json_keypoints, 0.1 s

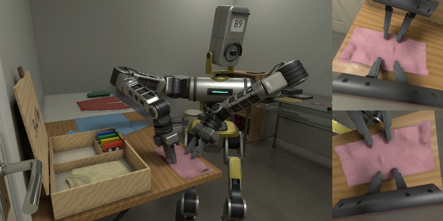R 402 -197 20, -14 20 -97, 81 58 0, 32. L 348 -121 22, 40 -54 -74, -81 -59 -1, 35. Base. Camera 1157 -111 423, -95 -13 -27, -14 99 1
{"right": {"points": [419.3, -220.5, 136.4, 381.1, -212.2, 20.0, 423.4, -181.9, 19.9]}, "left": {"points": [300.3, -55.7, 110.8, 325.5, -136.8, 21.7, 370.1, -104.6, 22.0]}, "base": [0.0, 0.0, 0.000]}

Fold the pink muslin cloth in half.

{"right": {"points": [419.7, -221.3, 135.4, 380.3, -213.9, 19.0, 425.0, -181.9, 18.9]}, "left": {"points": [300.7, -56.6, 109.8, 325.9, -137.7, 20.7, 370.5, -105.5, 21.0]}, "base": [0.1, 0.0, 0.001]}
